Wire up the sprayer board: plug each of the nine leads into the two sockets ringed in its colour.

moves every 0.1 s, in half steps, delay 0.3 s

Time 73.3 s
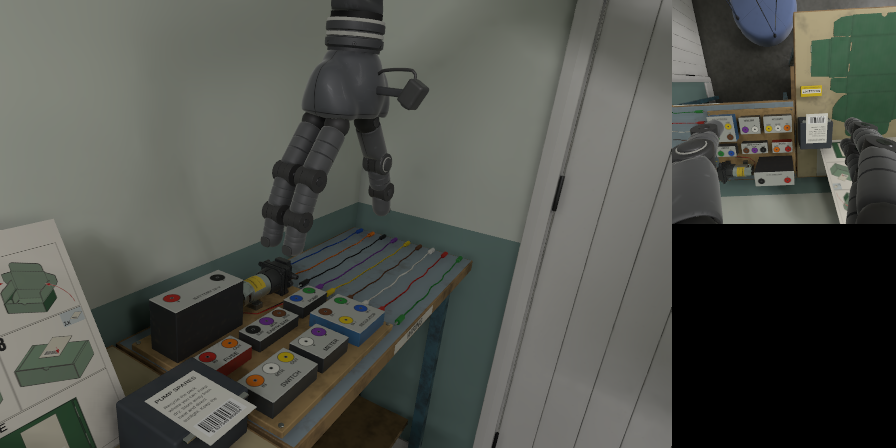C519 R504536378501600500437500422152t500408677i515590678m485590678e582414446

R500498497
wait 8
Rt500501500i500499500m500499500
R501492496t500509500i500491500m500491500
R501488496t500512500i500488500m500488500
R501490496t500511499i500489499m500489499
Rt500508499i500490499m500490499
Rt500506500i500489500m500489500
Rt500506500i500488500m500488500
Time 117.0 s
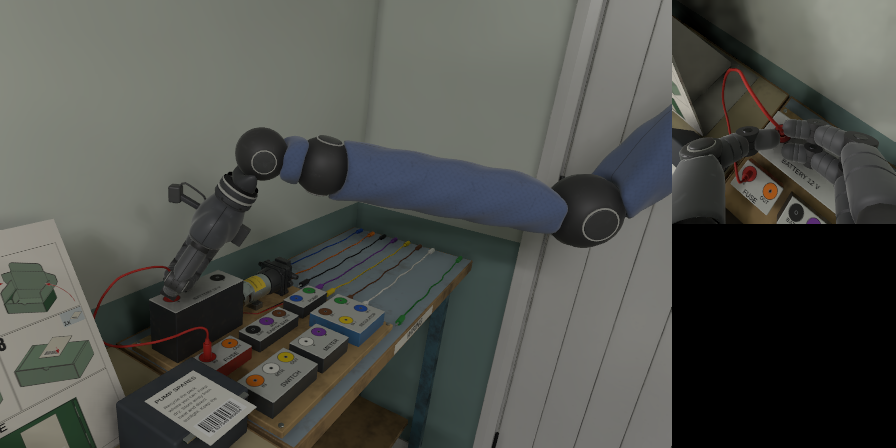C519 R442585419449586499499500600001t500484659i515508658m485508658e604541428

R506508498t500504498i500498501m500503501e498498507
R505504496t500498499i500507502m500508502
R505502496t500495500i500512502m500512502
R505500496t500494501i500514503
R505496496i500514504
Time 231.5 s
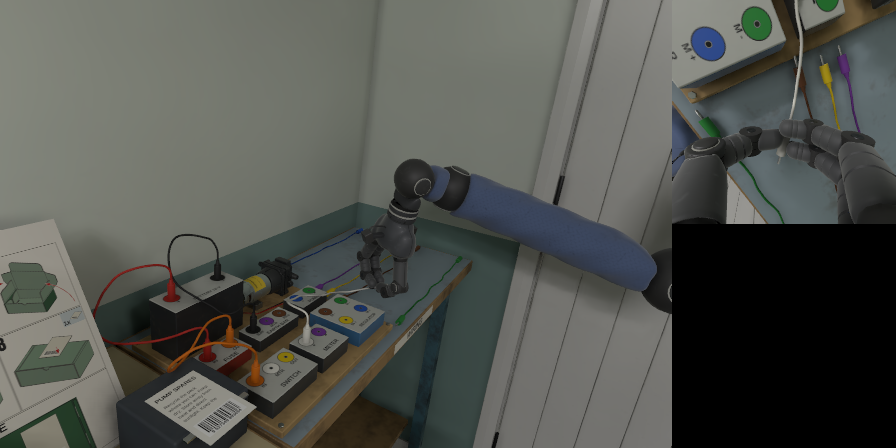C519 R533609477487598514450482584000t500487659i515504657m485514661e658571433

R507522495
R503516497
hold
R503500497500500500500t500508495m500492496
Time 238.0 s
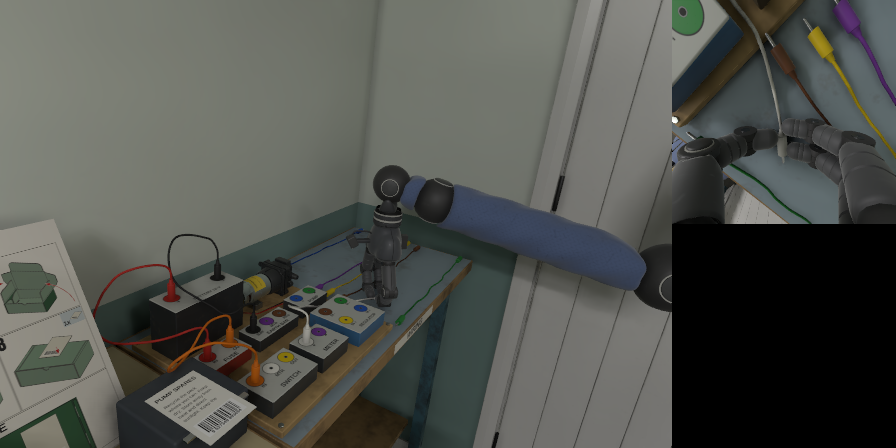C519 R534616479500600500479500598006t500482659i515506661m485514660e653570433

Ri500494497
hold
Rt500504499i500496498m500496499
Rt500503499i500497498m500498499
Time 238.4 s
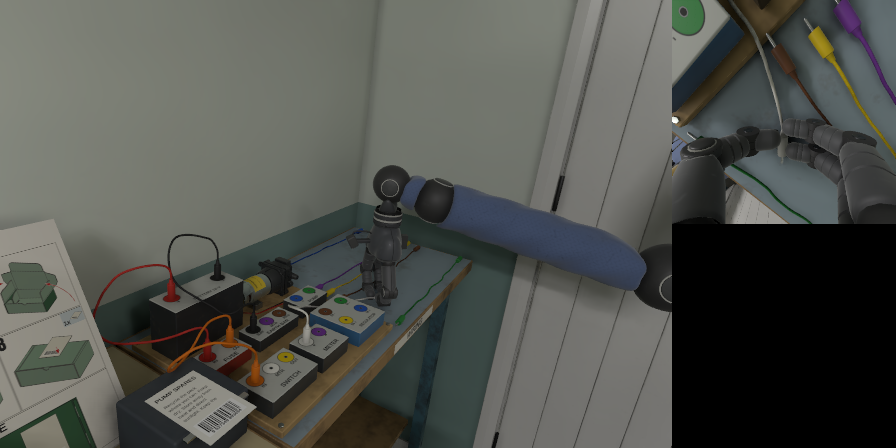C519 R534616479500600500479500598002t500485658i515507660m485513660e653570433

hold
R501492497
R501484497
R501474497501500504500
R501466497504500505500m500497499
R502444495505500509500
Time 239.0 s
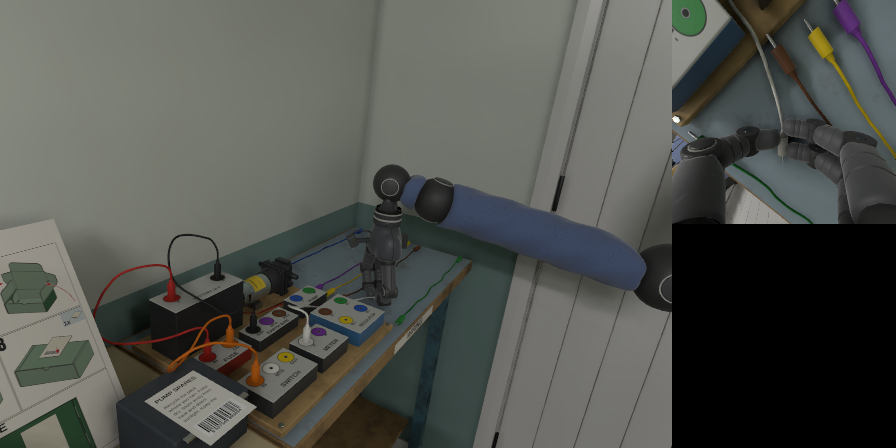C519 R534615479501600500479500598003t500485658i515508660m485513660e653570433

R502420493510498513500
R499406487514498518500i500496498
R497402482514498520500t500504498i500495498m500496498e520504507
R496402478512496521500
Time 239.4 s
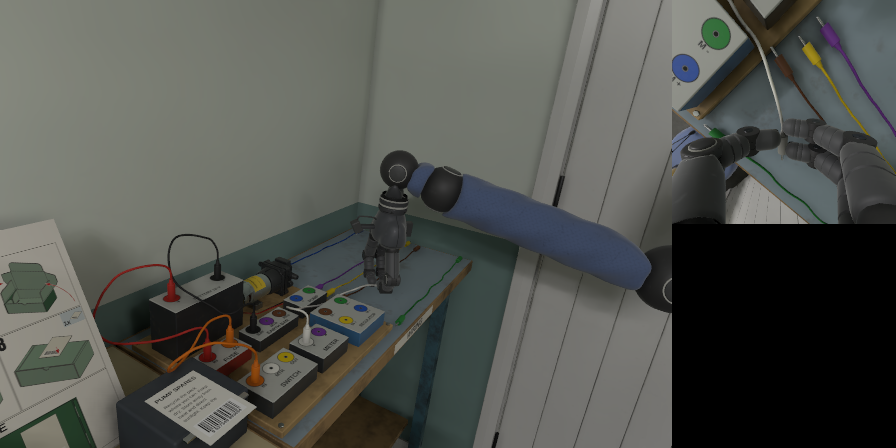C519 R533605478495600503479496598003t500485658i515508660m485513660e655570433

R494404472512496521500t500505497
R494406468512496521500t500506497i500495497m500495498
R493408464512496521500i500494497
R492410458510496520500t500507497m500494498
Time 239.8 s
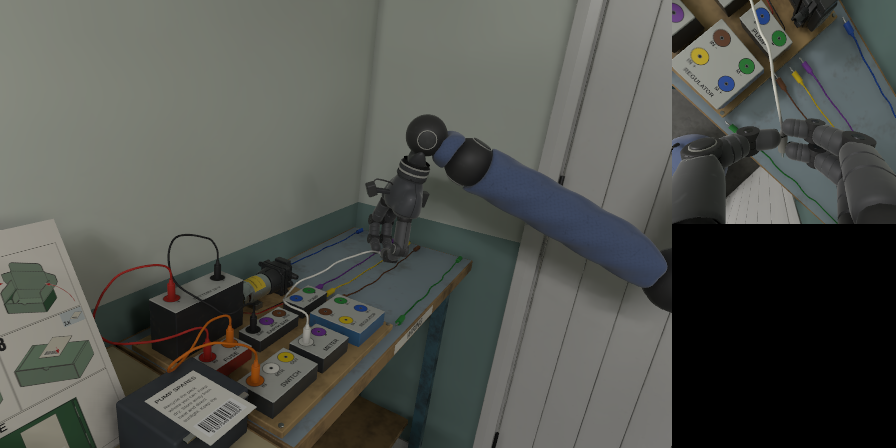C519 R532584474479597513479482596002t500485659i515507660m485513660e660571435

R492412452507496519500t500508496i500493496m500494497
R490416446505498517500
R490420442503498518500m500493496e485496499
R490422435500496517500e481498490
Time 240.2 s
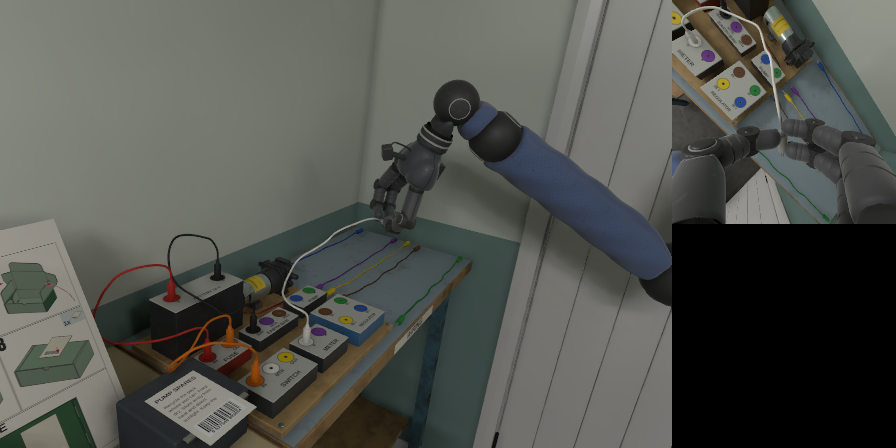C519 R530564466464591521480470593002t500485659i515506660m485512660e663571441

R489426429498496516500e477496492
R488432425498498516500e476496488
R489440423495498515500e475496484
R487446417492496514500e475496480
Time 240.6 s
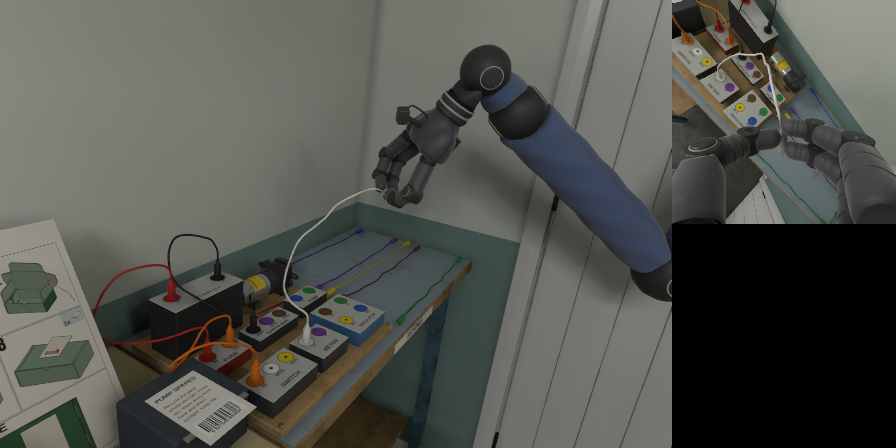C519 R527547453452585522482466592002t500485659i515506660m485512660e661570444

R487452411491496514500e475496475
R485460407491496514500e479498474
R484468405490496513500e481498473
R481478402487496511500e485498472
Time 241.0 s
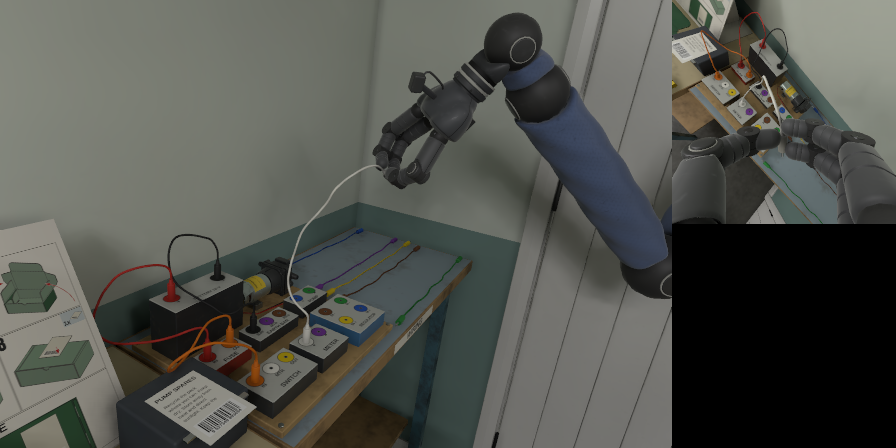C519 R524534436443580518484468593002t500485659i515506660m485512660e655569444

R480490400485494512500
R477506402485492512500
R472520406487492511500
R468534412487492510500
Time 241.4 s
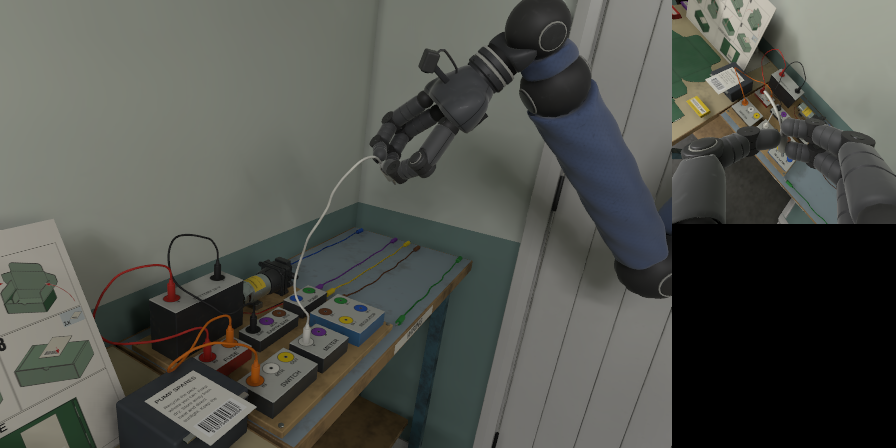C519 R519529415435575510485474595002t500485659i515506660m485512660e650568441

R462548420485490510500
R460564432485488510500
R457574444487488510500
R455584462487486510500e547522428
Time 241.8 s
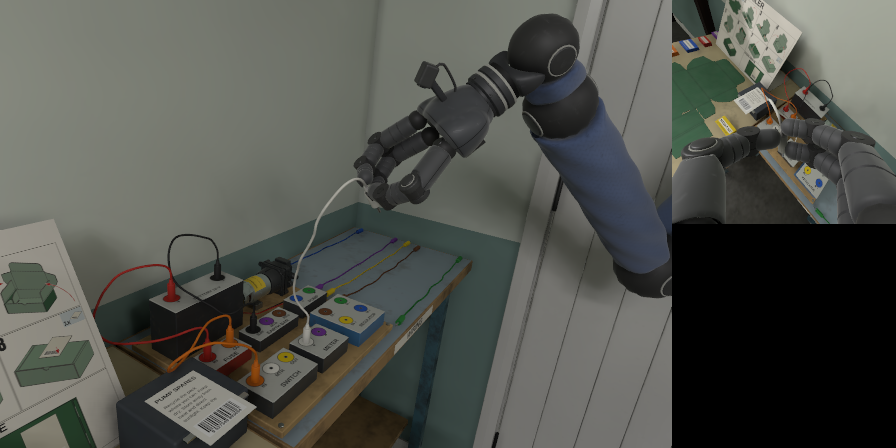C519 R512534395429571499481482597002t500485659i515506660m485512660e649567441

R455588477489484511500e547520417
R454594492488484509500e539516414
R452596504490484508500e519506434
R453594516490480508500e501500463
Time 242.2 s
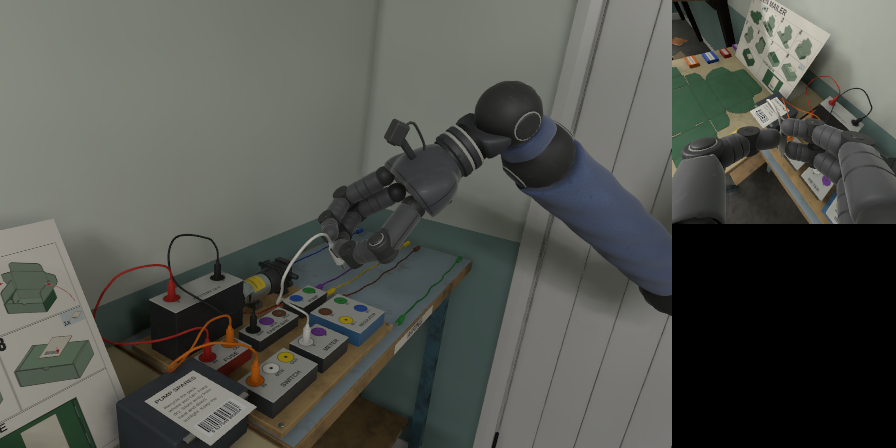C519 R502551384426566486473490596002t500485659i515506660m485512660e656571431

R454592526490478508500
R460584535492478507500
R465574537493478505500
R471564537493476505500
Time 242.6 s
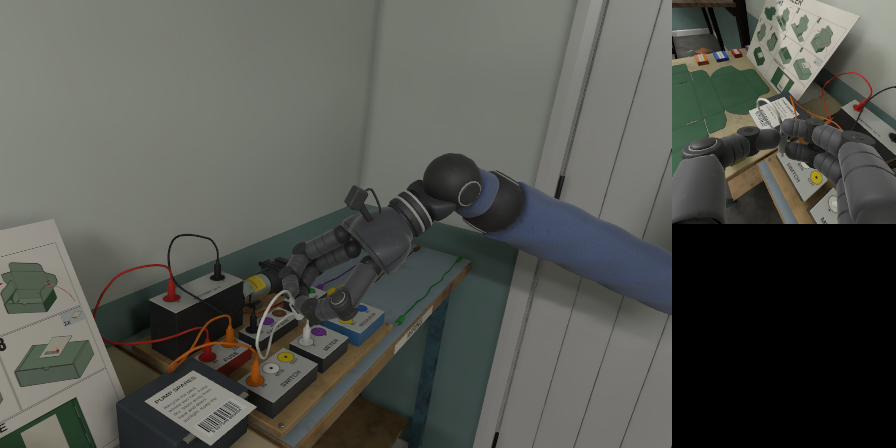C519 R492569384425560473462495593002t500485659i515506660m485512660e660572417

R477556535493474505500
R483544528493476505500
R489534521495478504500
R495524515497482503500
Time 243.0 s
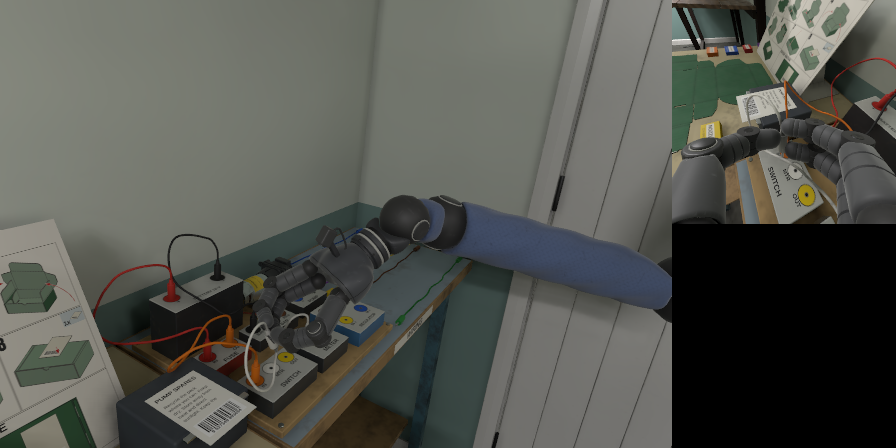C519 R483587392429554455445498584002t500485659i515506660m485512660e653570422

R498514507496488501500
hold
hold
hold
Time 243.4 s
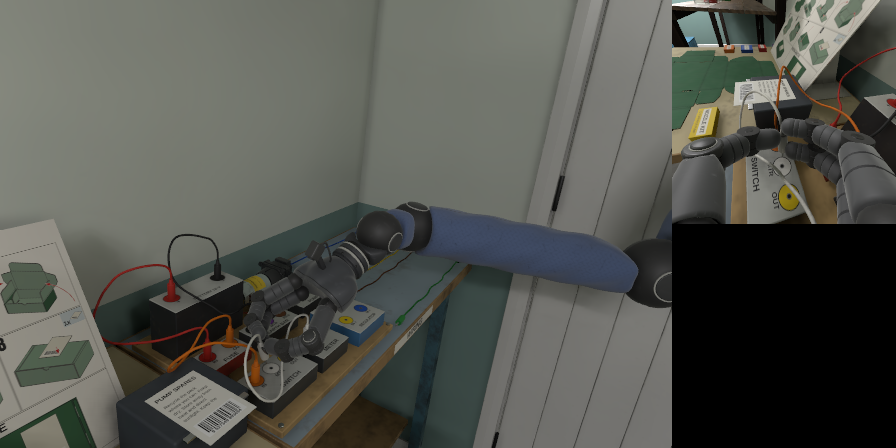C519 R481594396435551444434499575002t500485659i515506660m485512660e645567431

R508506503499500498500
R513514510497502497500
R508512505t500507496i500494497m500494497
R503508497
